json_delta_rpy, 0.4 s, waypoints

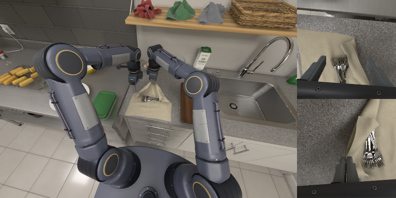R 575 86 100, 0 0 -100, -100 0 0, 2. L 510 190 118, 0 0 -100, 100 1 0, 82. Base. Head 11 54. Camera 46 16 636, 58 12 -81, 20 -98 0

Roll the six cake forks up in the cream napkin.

{"right": {"position": {"x": 30.1, "y": 0.4, "z": -19.6}, "rotation": {"roll": 0.0, "pitch": -0.3, "yaw": 0.0}, "grip": 0.04}, "base": {"forward": 0.0, "left": 0.2, "turn_left": 0.0}}
